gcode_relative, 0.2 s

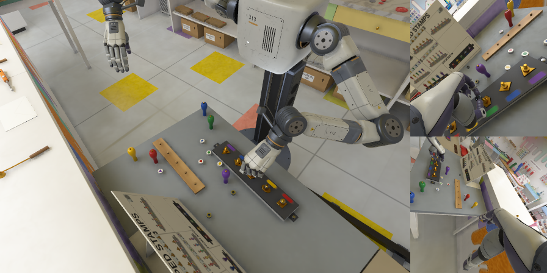R 540 -319 1113, 0 0 -100, 65 76 0, 96, tips 15 -12 123, 21 106 124, 4 106 125, -13 107 122, -28 104 102. L 488 273 911, 0 0 -100, -98 20 0, 4, tips 18 -33 106, 18 -58 108, 7 -45 64, -10 -42 57, -22 -41 52. Base. Camera 885 500 1638, -42 -48 -77, -71 70 -5

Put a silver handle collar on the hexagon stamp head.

T2 G91 G1 X0.9 Y0.1 Z-4.0 A0.0 B0.0 C0.0 S0.1
